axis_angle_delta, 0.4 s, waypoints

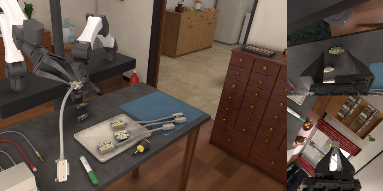R 511 -328 284, 95 -2 -31, 28 50 82, 16. L 258 -114 49, 0 1 -100, 22 97 1, 69. Camera 1087 -762 617, -51 73 -46, 79 60 8

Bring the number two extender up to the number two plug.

right position: -0.1 0.0 0.0; rotation: -0.85 0.12 0.50 0.1; gripper: 0.6
left position: 0.1 -0.2 -0.1; gripper: 6.9
